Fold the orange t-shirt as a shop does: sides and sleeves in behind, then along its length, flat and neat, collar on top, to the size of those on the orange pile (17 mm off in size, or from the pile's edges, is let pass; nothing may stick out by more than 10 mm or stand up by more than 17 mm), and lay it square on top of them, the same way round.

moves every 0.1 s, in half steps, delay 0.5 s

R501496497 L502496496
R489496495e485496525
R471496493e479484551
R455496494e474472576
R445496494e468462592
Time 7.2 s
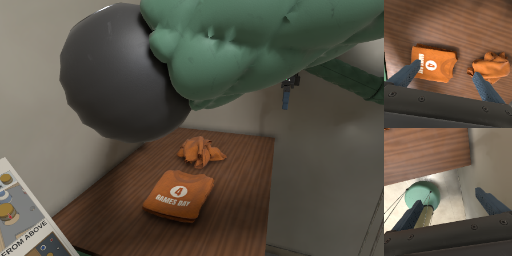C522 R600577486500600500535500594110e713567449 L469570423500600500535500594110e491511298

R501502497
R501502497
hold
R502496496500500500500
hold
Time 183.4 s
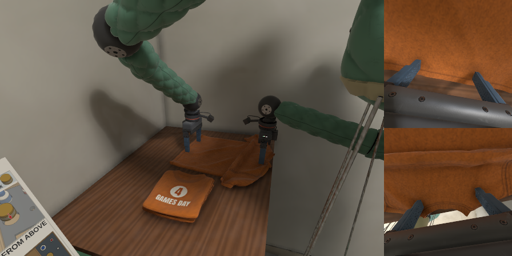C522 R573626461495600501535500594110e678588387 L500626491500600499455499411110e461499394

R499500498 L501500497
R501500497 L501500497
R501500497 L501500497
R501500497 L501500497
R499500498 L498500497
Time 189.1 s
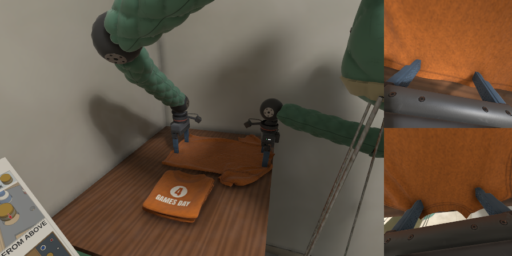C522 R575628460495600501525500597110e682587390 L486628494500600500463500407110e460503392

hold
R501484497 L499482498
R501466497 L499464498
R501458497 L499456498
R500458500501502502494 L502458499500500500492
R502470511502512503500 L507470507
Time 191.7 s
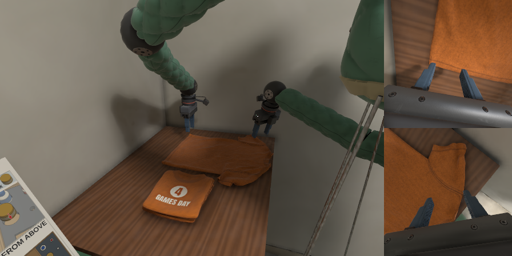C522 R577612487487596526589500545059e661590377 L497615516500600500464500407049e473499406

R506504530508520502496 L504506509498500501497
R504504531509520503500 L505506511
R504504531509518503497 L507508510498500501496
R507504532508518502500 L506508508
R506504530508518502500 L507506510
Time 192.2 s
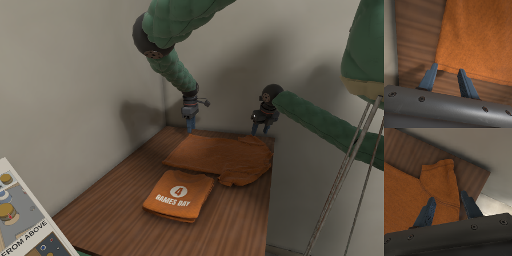C522 R578614496490593535596499529053e656591376 L498618519500600498465499407043e479502410

R502500518506512501500
L502498499
hold
hold
hold
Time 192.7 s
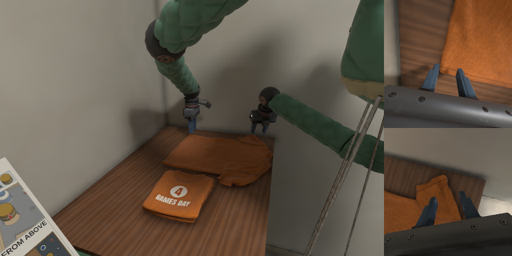C522 R580617506496590544600500510046e649591376 L500621523499600497465497407036e487505413

hold
R501504497 L501500497
R501510497502498499500 L502502499
R501512497503496501500 L503504501
R501512497501496502497 L503504498
R502512496500496500500 L502504496
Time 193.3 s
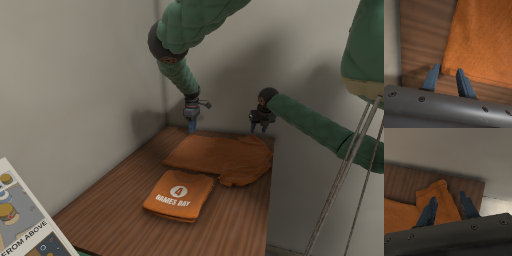C522 R580617507497589545600500506046e647591376 L500622524499600497465497407036e488506414

R501510497502496499500 L501504497499500503500
R501512497503496501500 L502504499
R501512497 L503504501
R501512497500496500500 L503502501
R501510497500496500500 L503502498
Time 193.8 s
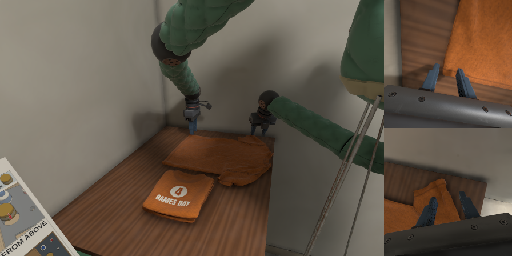C522 R580620507496589546600500508046e649591376 L500623525499600497465497407036e490507414

R501506497
L501498497
hold
hold
hold
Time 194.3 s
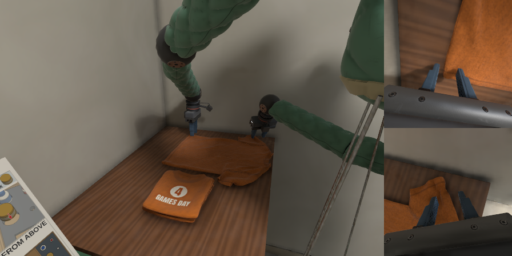C522 R580624507495588546599500511043e651591376 L501625525498600496465496407036e494509416

L499496496
R500498500 L499498496
R500500500 L499500496
R500500500
R499500498 L499500496
R499500498 L499500496
R499500498 L501500494
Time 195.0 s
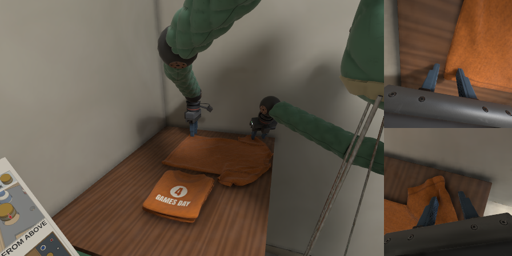C522 R580625507494588546599500513043e652591375 L501626525498600496465496407036e494510416

R500500500 L502500496
hold
R500500500502500499493 L501500494500500500495
R499498498 L498500494
R498498497500500500487 L499500491500500500490
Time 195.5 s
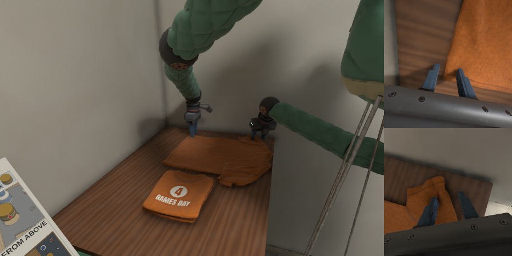C522 R580626508494588546599500513043e652591376 L501627525498600496465496407036e495511416

R495496496
R496498498500500500495 L499500491502500499495
R496498498 L498500489
R494500499500500500493 L498500489500500500495
L499500491
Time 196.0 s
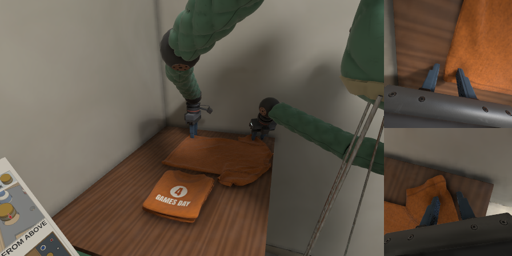C522 R580627508494588547599500513036e652591376 L501628525498600496465496407036e496511416

R497500499500500500494 L499500491500500500494
R496500498 L499498491
R496500498500500500497 L499500491500500500497
R496500498 L499500491
R496500498500500500495 L499500491
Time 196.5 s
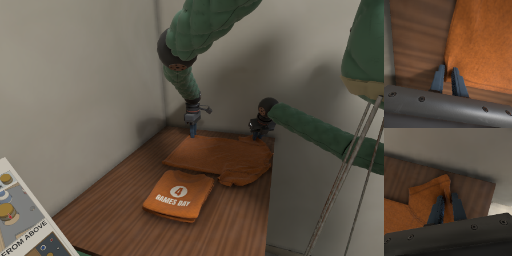C522 R579627508494588547599500513017e651591376 L500628524499600497465496407016e494511415

L498500489
R498500497 L498498489
R498500497 L499500491
L501500494502500499495
hold
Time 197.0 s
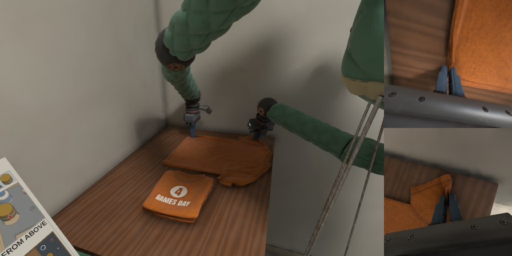C522 R578627508494588547599500513007e650591377 L500628523498600496465496407005e492511414

hold
hold
R501502497
hold
hold
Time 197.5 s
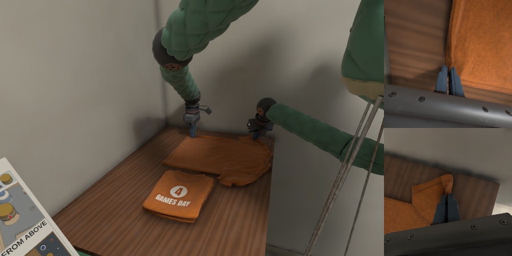C522 R577627508494588547599500513003e650591377 L500628522498600496465496407005e491511413

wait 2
R499494496500496500500 L499494496
R499488496499490498500 L498488494
R501480494497488499500 L498486494
R501476494497488499500 L501486494
R500476493497488499500 L501486494503500501500
R497476492497488499500 L499486496
R497476492497488499500 L498486494
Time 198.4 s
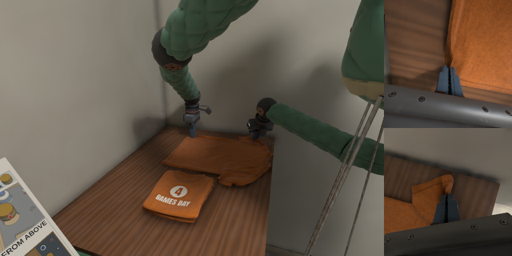C522 R577627508494588546599500514003e650591377 L500628522499600497465497407003e490511413

R496476491496486498500 L500486493
R497476488496486498500 L497486492502498499500
R497474488497484499500 L497486492
R497474485497484499500 L499486491502500499500
R495474482496484498500 L499486491
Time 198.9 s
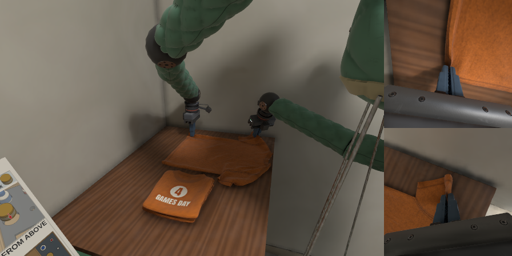C522 R577622507489590543597500525003e655591380 L499625521499600498465498406003e487508412

R494476480496484498500 L498486489502500499500
R492476481496484498500 L495486489
R493476478496482498500 L497486488502500499500
R491476477496482498500 L497488488503500501500
R492480474497478495500 L495488486503500501500
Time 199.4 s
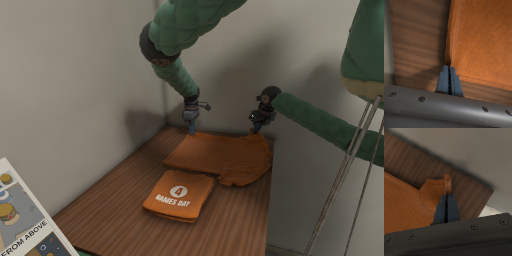C522 R576616504485591539593500538003e659591383 L499623520499600499465499406003e483507410

R492480474497476492500 L497488485502500499500
R490482471497474492500 L495490486503500498500
R490482471496472491500 L495490486
R489484469496472491500 L494490485e497496499
R489486469496472491500 L496492483502500499500e497498499
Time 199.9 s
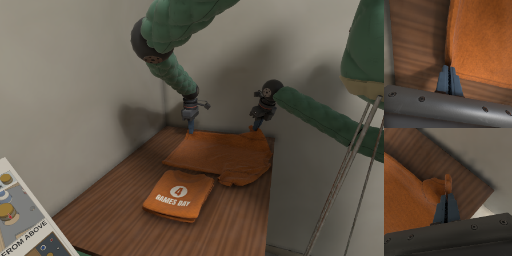C522 R574610499481593532585499552003e663590387 L498620518499600500465500406003e478504407

R489490466496472491500 L494492485503500498500
R489492466498474489500 L496492483506500498500
R488492465498472489500 L493494483511500498500
R488494465496472491500 L494496485512500497500
R489496466497472492500 L493496483513500494500
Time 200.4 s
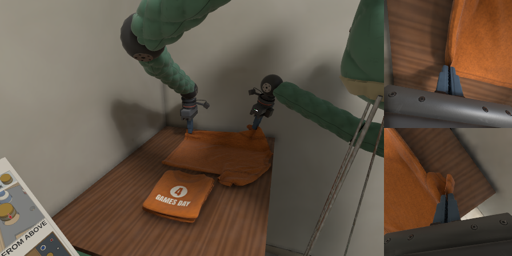C522 R571606492482595525570495571003e669590394 L497618515500600502465502406003e473502404

R489498466497474492500 L496496483513502494500
R489500469501478494500 L494498485514500495500
R489502469507480495500 L497500485512500497500
R490506468508480497500 L497500485511500495500
R491506470509482499500 L494500485511500495500
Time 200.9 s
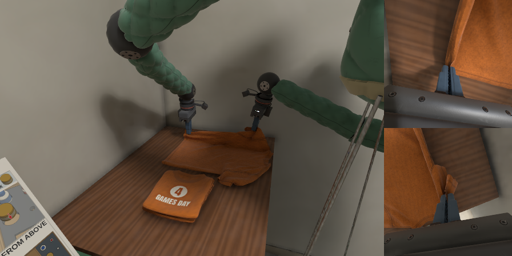C522 R569604484485597519550492586003e673588401 L495617511502600508465508407003e466501398

R491508472509482499500 L494500485514500495500
R491510472508482497500 L495500486514500495500
R492510474508482497500 L497502488511500495500
R492512474509484499500 L498504489509500496500
R493512478507484500500 L498504489511500498500
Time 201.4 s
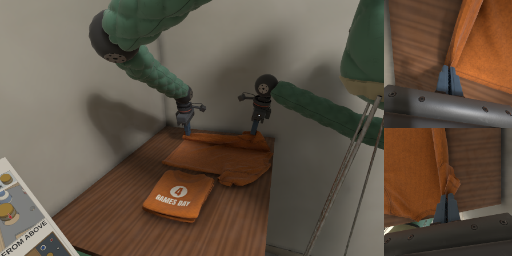C522 R565605475487598517528487595003e678587404 L494618507507598520466521408003e459502390

R494512480506484498500 L498502489512500497500
R494512480506486498500 L498502489509500496500
R495512482507486500500 L498504489509500496500e498512489
R494512485507486500500 L499504491509500496500
R495512486506488498500 L497504492508500497500
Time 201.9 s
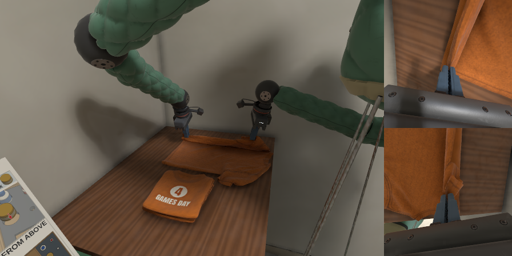C522 R563609469485596523512479597003e683585405 L493619504511595530467532411003e454504382

R495512486506488498500 L497502492508500497500
R498510489506490498500 L498502494508500497500
R500504493 L499500496
R499500496500498500500 L502498496503500501500
R501498497
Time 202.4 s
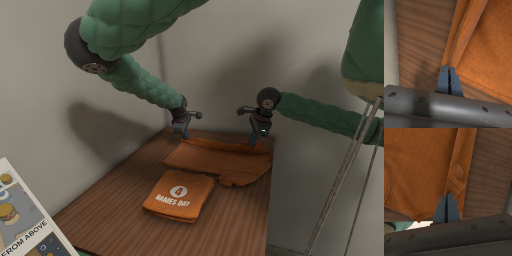C522 R561613464483595527498473596003e687584407 L492621503514591538468541415003e451506377

hold
L502496499
hold
L502496499
hold
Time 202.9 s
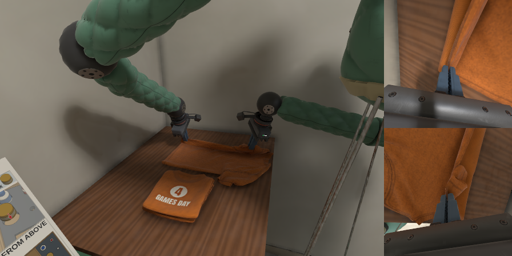C522 R560615462482594529492469595003e689583408 L491622502516589543469546417003e450508374

L503496498
hold
hold
hold
R504488509498508501500 L502494503497500502500
R509480520494514502500 L504490509492500503500
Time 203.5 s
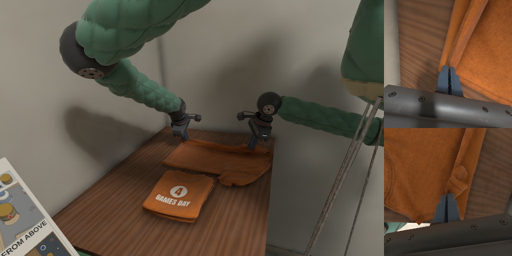C522 R560615462482594529492470595003e689583408 L492622502516589543469546417003e450508374

R511476524491518501500 L505488511492500503500
R511478524491518501500 L504488509491500504500
R510478522492518503500 L507488510491500504500
R510478522492518503500 L507486510492500503500
R511476524491518501500e466508497 L504488509492500503500
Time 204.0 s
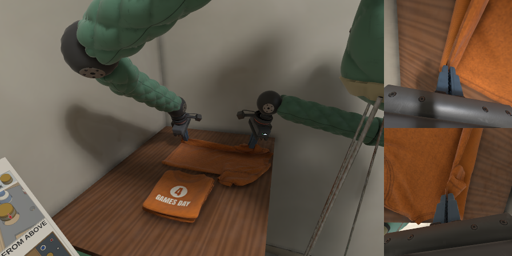C522 R561615463482594529494470595003e689584408 L492622502515590542468545416003e451508375

R511476524491518501500e464508500 L502488511492500503500
R510478522491520501500 L505488511491500504500
R510478522493518500500 L504488509491500504500
R510476525491518501500 L505486511491500504500
R509480523492518503500 L507488510492500503500
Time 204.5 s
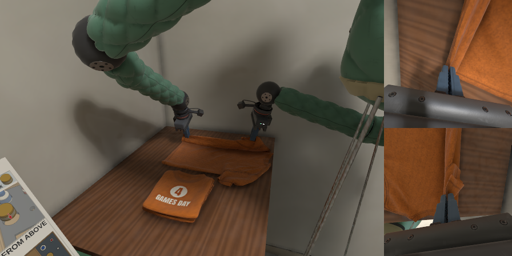C522 R564609471484596523512479597003e685585407 L493619506512593534467536413003e454505382

R510490522496522505500 L506494508494500502500
R511498524500524507500 L504500509494500502500
R510504522503524508500 L506502508494500502500
R509504523503526508500 L503502508495500503500
R510504525503526508500 L504502509497500502500
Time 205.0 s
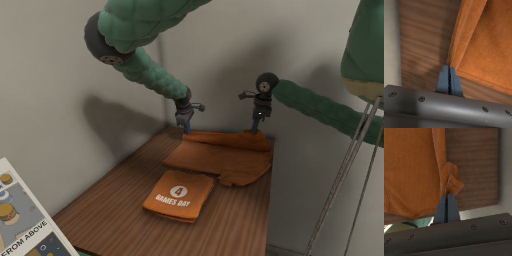C522 R566604477486597517528487595003e678587406 L494617509510596526466528410003e458503388

R510504525503526508500 L504502509497500502500
R510504522501526509500 L506502508495500503500
R510504522501524509500 L506502508494500502500
R510506522503524508500 L506500508494500502500
R510506525503526508500 L503500508
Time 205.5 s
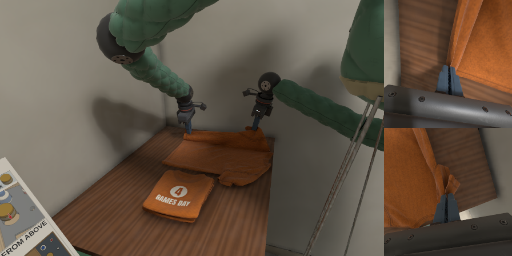C522 R569604485484597520551491585003e675588401 L496618513508598520466521409003e462503393

R510504525504526509500 L504502509497500502500
R507504522503524508500 L504502509495500503500e536508528
R509508520502522506500 L505502507e534508528
R507512517503518505500 L502504506
R506516513505516504500 L502506503
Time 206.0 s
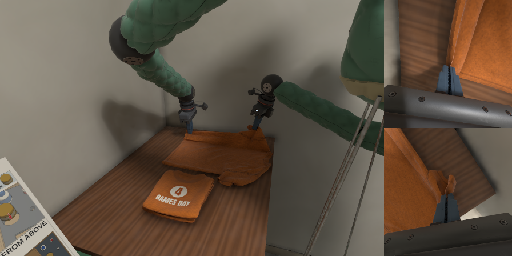C522 R572606492481595525568494573003e671589395 L497619516506599516465517408003e468504398

R506518513504516502500 L501506502
R506516513504516502500 L501504502
R506516513504516502500 L502504503
R506516513504518502500 L503504505
R506514515504516502500 L503506505
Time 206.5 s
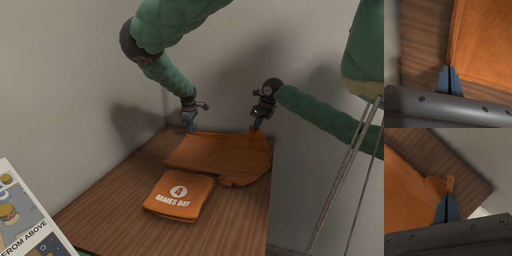C522 R574609498481593531583498556003e666590389 L498621519505599513465514407003e473505403

R505516514504516502500 L504506502
R506516513505516504500 L504506502
R505508507504510502500
hold
hold
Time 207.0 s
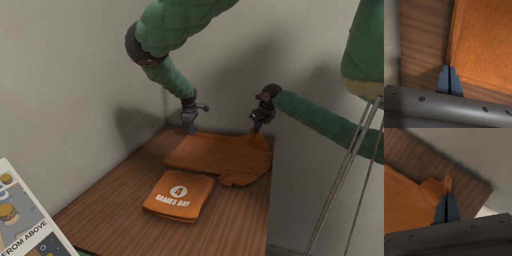C522 R576614503484592537590498543002e662591385 L498623521505599513465514407003e475507404

hold
hold
hold
L499496496
hold
hold
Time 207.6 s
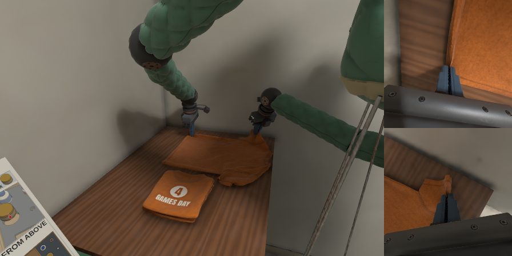C522 R577618506486590541594499533002e659591383 L499625522505599513465514407003e477508405

hold
R497494492501496497500 L498494494505500497500
R495490486500490493500 L496494491511500495500
R495488482500488490500 L495492489515500494500
R495490482500488490500 L498492489515500494500
R496490483502488492500 L495492489515500494500
R496490483500490493500 L498492489515500494500
R495490482499490491500 L496492491515500494500
R496490483500488490500 L496492491515500494500e486510480
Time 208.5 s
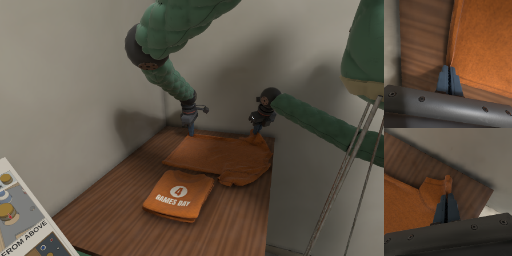C522 R576617504487591540593497537002e660591384 L498625521507598517465518408003e474508402

R496490483500488490500 L498492489515500494500
R495490482500488490500 L496492491515500494500
R494490485502488492500 L498492489513500494500
R495490482502488492500 L498492489513500494500
R495492482502486489500 L498494489514500495500
